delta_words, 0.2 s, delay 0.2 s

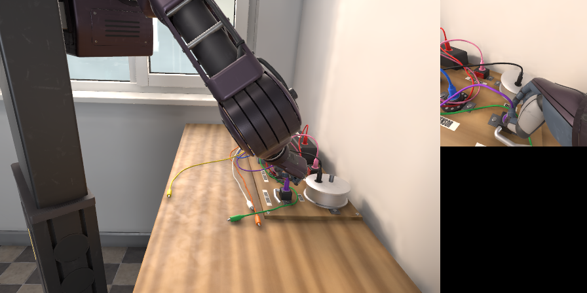R 198 350 687, 3 89 44, 100 0 -7, 0, tips 15 29 89, 17 40 90, 6 38 53, -9 36 47, -18 35 43. Base. Camera 420, 1 36 93, 100 -3 0

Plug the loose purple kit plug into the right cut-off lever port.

R right 1 down 18 tipaway 0t500514495i502489494m500500500r500500500l500499500 B500500500
